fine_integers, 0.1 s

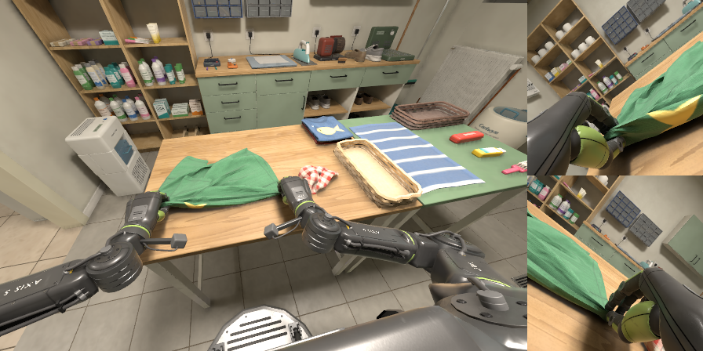R 447 -156 22, 57 0 -82, 82 2 57, 0, tips 15 47 122, 23 58 125, 4 57 125, -12 52 122, -27 54 109. L 460 207 32, 58 1 -81, -81 0 -58, 0, tips 17 -44 122, 19 -61 126, 4 -58 125, -13 -52 122, -28 -54 109. Base. Head -12 45. Camera 100 -17 470, 69 -15 -71, -21 -98 0
44660,-15581,2200,18542,18822,5813,0,1531,4671,12158,2261,5809,12502,417,5654,12465,-1213,5188,12168,-2721,5407,10906,46042,20655,3235,-18629,18618,-5954,0,1678,-4446,12194,1926,-6074,12624,441,-5778,12526,-1255,-5182,12203,-2755,-5363,10947,0,0,0,-2085,7855

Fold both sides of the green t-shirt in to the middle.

44616,-15526,2194,18550,18841,5799,0,1975,7115,10749,2007,4005,11715,469,4741,12037,-1214,5183,12169,-2713,5404,10907,46030,20673,3192,-18650,18629,-5928,0,1933,-7064,10793,2031,-3907,11771,447,-4882,12062,-1253,-5158,12196,-2748,-5359,10948,-1,23,3,-2091,7854
